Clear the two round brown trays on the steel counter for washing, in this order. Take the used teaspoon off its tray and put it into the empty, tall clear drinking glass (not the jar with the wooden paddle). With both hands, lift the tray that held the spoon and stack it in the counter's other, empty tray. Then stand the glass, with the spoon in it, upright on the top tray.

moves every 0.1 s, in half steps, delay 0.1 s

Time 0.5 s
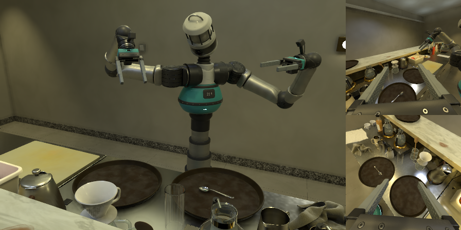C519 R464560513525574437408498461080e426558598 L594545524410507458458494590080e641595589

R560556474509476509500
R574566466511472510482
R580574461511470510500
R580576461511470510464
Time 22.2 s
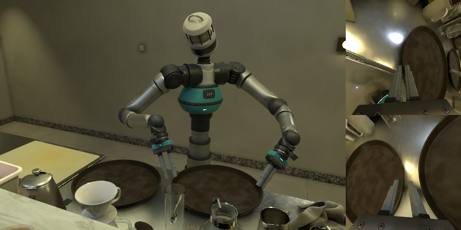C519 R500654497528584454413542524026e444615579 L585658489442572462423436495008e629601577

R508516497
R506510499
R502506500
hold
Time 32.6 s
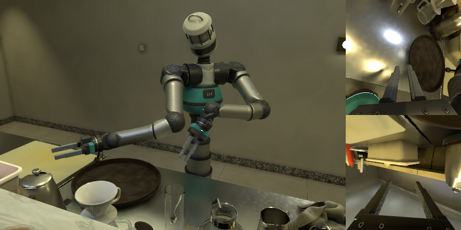C519 R386625492412506454545486412066e503599523 L511635505449576460418443496020e602598558

R536532503451536450500e532434474 L533484511499498494500
R543538498451536450506e529432478 L531484511499500494505
R547540495453536449500e523432481 L531484511499500496500
R556536490453538449500 L531484511499498496509
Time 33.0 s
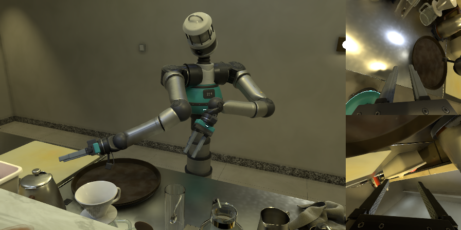C519 R395633491408526473508443418078e509585518 L518632507452577458416446496029e608596559

R569530484455538447500 L533484511499498496500
R582526476455538447500 L531484509499500494510
R592520467455540445500e555494514 L529486508e524480503
R607518457458538443500e547478511 L529488510501498496511
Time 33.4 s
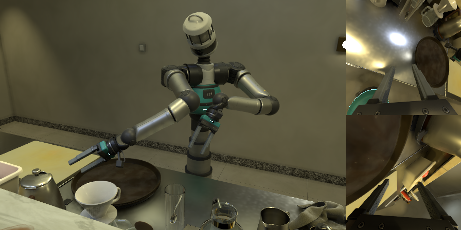C519 R413639486418555484461425446078e519578519 L525628509455579457414449496048e613593560

R620506451462538442500e536452505 L527488510501498496500
R631496444464536440500e528436504 L523488507499500496511
R641478436466532440500 L521488507499500496500
R644462430470526443500 L519492507499500496507
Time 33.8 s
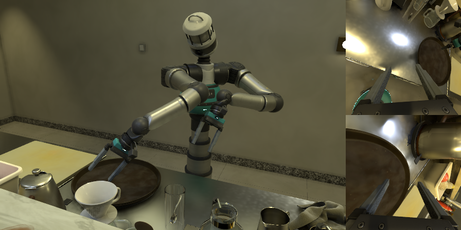C519 R441637474444581484421441481078e526566520 L530626511458580456413452495068e617590561

R646444426472520445500e518426513 L515492506
R646436426473514448500e516426516 L514494504500500498504
R648434425473508452500e515430520 L510494503
R651442421472502456500e515446520 L508496503
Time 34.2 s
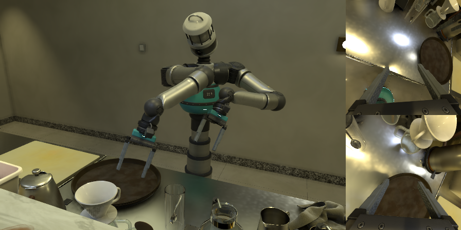C519 R472624457475592470404474500078e530551524 L533624512459580456412453496078e619589562

R651454423470494459500e519462521 L506498501
R631470434471492465500e516476516 L504498501
R588484454479494477500
R546494476488496488500
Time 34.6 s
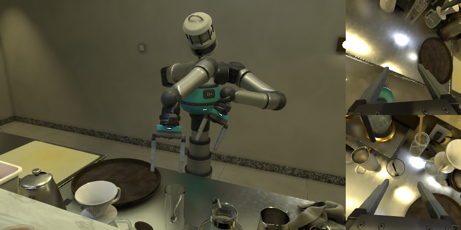C519 R499617444499588452400498499078e533545527 L534624512459580456412453496078e620589563

R518498490
hold
R498500500
hold
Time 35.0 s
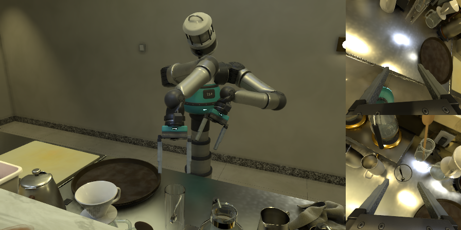C519 R502616442501587450400500499078e534545528 L534624512459580456412453495078e620589563

R498502500
R500508498
R501518492
R502530484
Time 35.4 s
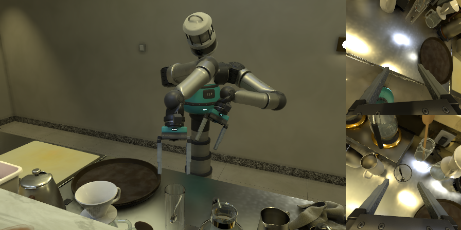C519 R502618442501587450400500498078e533546527 L534624512459580456412453495078e620589563

R503540480
R501546476
R502548474
R500550472
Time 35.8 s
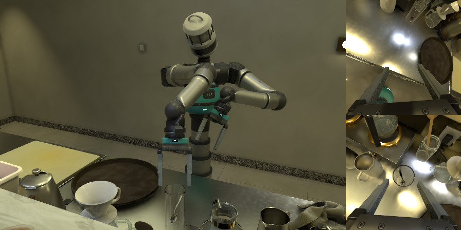C519 R502628437501587450400500499078e530554523 L534624512459580456412453495078e620589563

R500546474
R500542476
R501532480e476526486
R500520488
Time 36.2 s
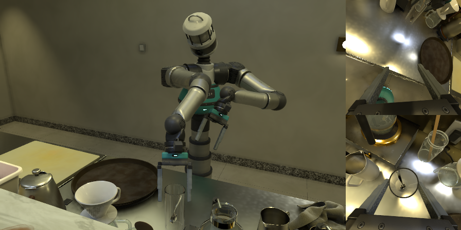C519 R502637431501587450400500499078e525562520 L534624512459580456412453495078e620589563

R501510494
hold
hold
R498498500500498500494
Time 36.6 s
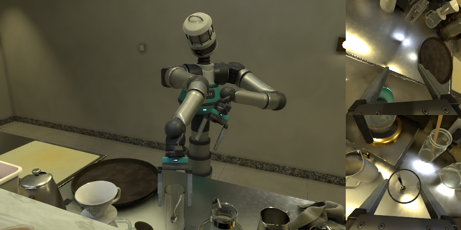C519 R502638431501587450400500499078e524563520 L534624512459580456412453495078e620589563

hold
R500500500500500500494
hold
R500500500500500500494
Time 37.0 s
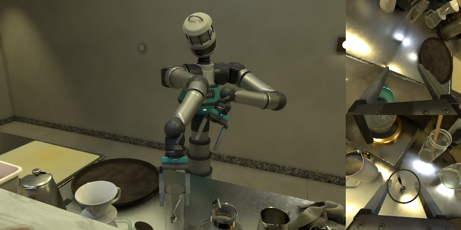C519 R502638431501587450400500498067e524563520 L534624512459580456412453495078e620589563

R500500500
R500500500500500500494
hold
R500500500500500500494
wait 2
R500494500
R500486500
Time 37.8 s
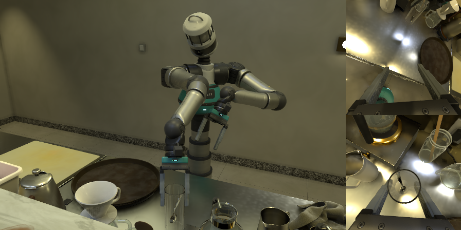C519 R502638431501587450400500498063e524563520 L534624512459580456412453495078e620589563

R500464500
R498446502
R488438512
R476444529
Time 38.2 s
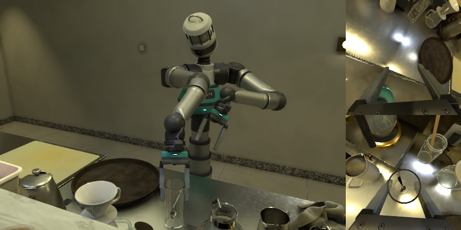C519 R502630431501587450400500498063e526557521 L534624512459580456412453495078e620589563

R456460552500502500500e514442516
R439478572e510442518
R425492584500502500500e500448514
R420500591e492456511
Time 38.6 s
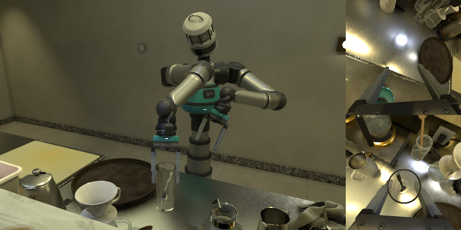C519 R491623443501586450400500499063e528545524 L534624512459580456412453496078e620589563

R420500593502502500500e483462506
R419500595502502500500e475468502
R418500593502502500500e468474497
R418502593502502500500e460478494
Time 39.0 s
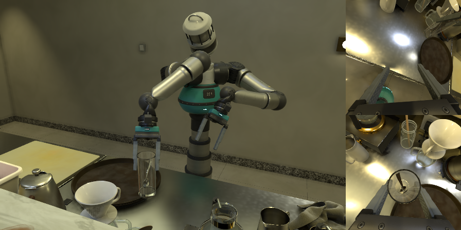C519 R474623463500587450400500501063e523538525 L534624512459580456412453495078e620589563

R418498593
R420500593500502500500
R422500590
R429506585502502502500
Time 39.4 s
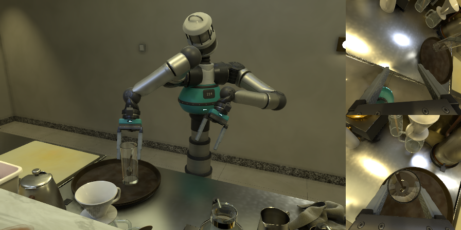C519 R456623483499586450400501502063e511535523 L534624512459580456412453495078e620589563

R442516566
R459526547
R478532527
R492532511
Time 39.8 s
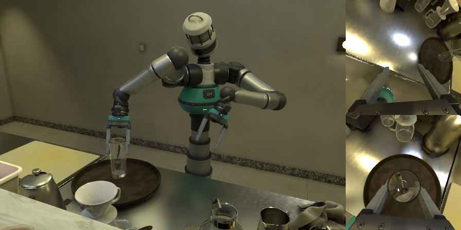C519 R445627496498587450400500503063e501538520 L534624512459580456412453495078e620589563

R499524504 L502500500
R500512500
hold
hold
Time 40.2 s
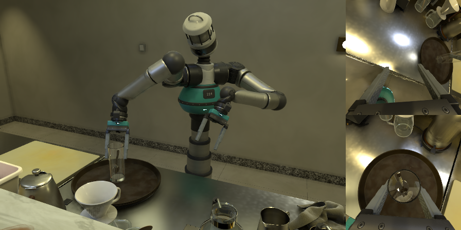C519 R445632497498587450400499503063e500540519 L534624512459580456412453496078e620589563

hold
R500502500
R500506500
R500508502
R500508502
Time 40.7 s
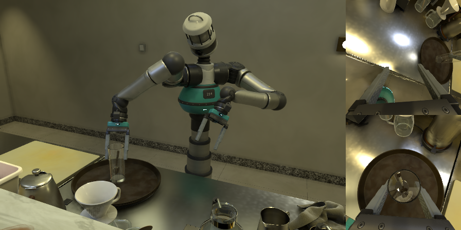C519 R445633497498587450400500503063e499541519 L534624512459580456412453495078e620589563

R500508500
R500508500
R500506500
R500498500
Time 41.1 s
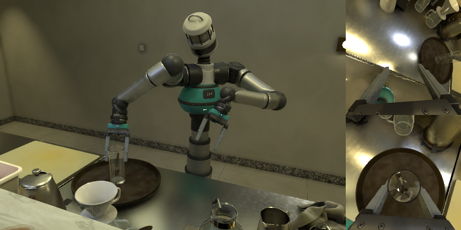C519 R445635497498587450400500503063e499542519 L534624512459580456412453495078e620589563

hold
hold
hold
hold
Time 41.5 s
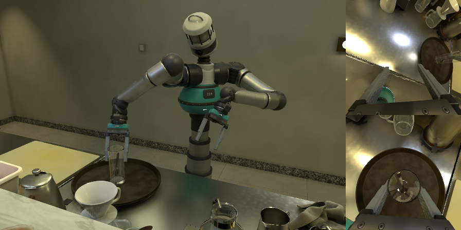C519 R444635497498587450400500503063e499542519 L534624512459580456412453495078e620589563

hold
R500500500500500500518
hold
hold
hold
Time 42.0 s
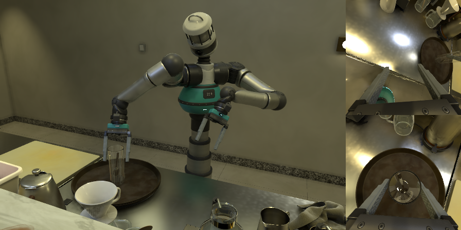C519 R444635497498587450400500503080e499542519 L534624512459580456412453495078e620589563

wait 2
R501496504
R501488508
R502470516
R502454527
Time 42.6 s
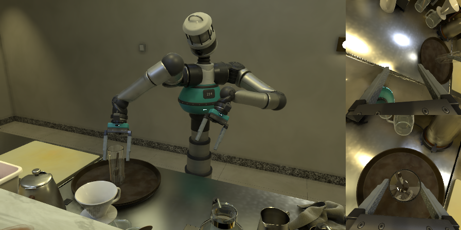C519 R445633498498587450400500503080e500540520 L534624512459580456412453495078e620589563

R501440535
R500428540
R502424545
R502426545500500498500
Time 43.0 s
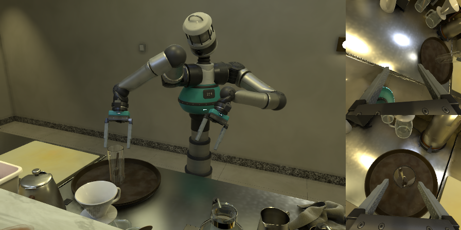C519 R445619506498587450400499503080e502530524 L534624512459580456412453495078e620589563

R500434538
R500448530
R501466518
R501482510
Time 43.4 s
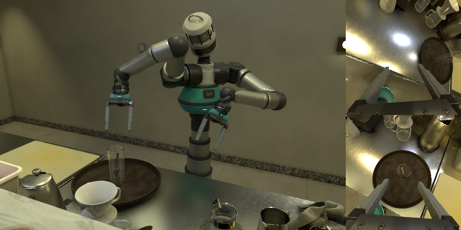C519 R445606514498587450400500503080e504523529 L534624512459580456412453495078e620589563

hold
hold
hold
hold
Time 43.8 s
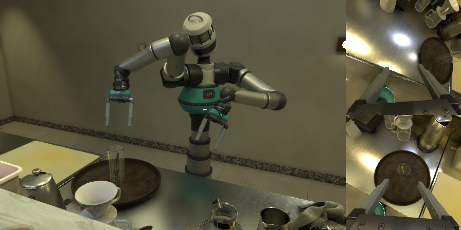C519 R445604514499587450400500503080e504523529 L534624512459580456412453495078e620589563

R500500500
hold
hold
hold
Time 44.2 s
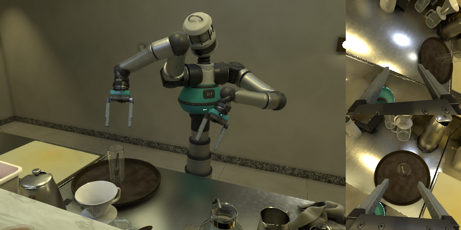C519 R445604514499587450400500503080e505523529 L534624512459580456412453495078e620589563

hold
hold
hold
hold
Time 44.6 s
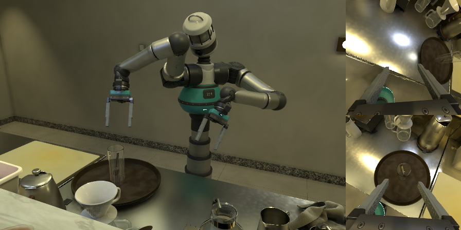C519 R445604514499587450400500503080e505523529 L534624512459580456412453495078e620589563

done
